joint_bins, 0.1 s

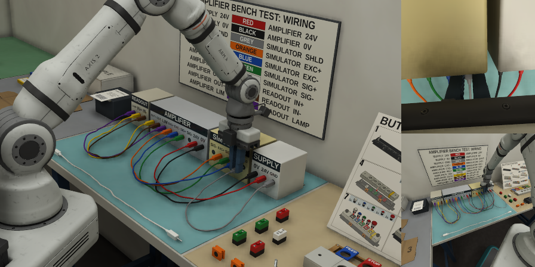R joints 36 41 99 0 41 -8, 513 -325 58, -1 0 -100, -47 -88 0, 11. Torso joints 539. Base. Camera -719 -658 700, 86 31 -40, 35 -94 4

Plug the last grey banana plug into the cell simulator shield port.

128 131 123 128 131 128 0 128 128 128 128
